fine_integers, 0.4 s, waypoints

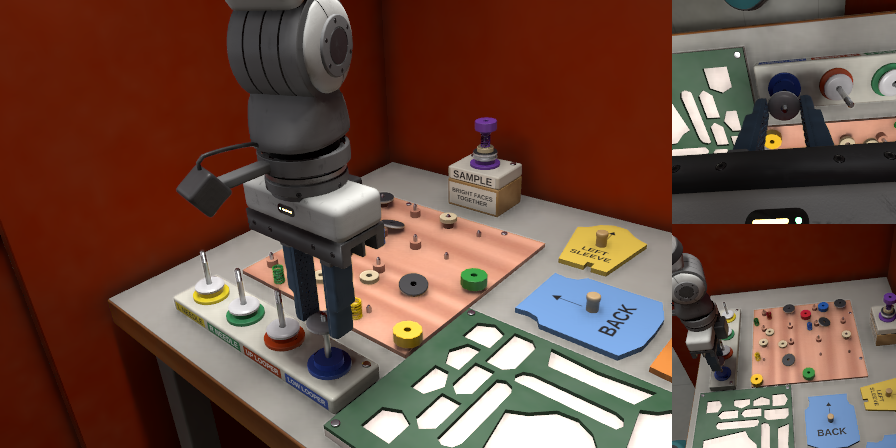R 415 -107 70, 0 0 -100, 52 85 0, 31. Base. Camera 7 -243 368, 86 25 -45, 23 -97 -9
41525,-10707,6998,-8565,-30210,45,3069,0,0,0

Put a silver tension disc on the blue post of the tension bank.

41491,-10699,6640,-8499,-30252,-9,2083,2,0,5
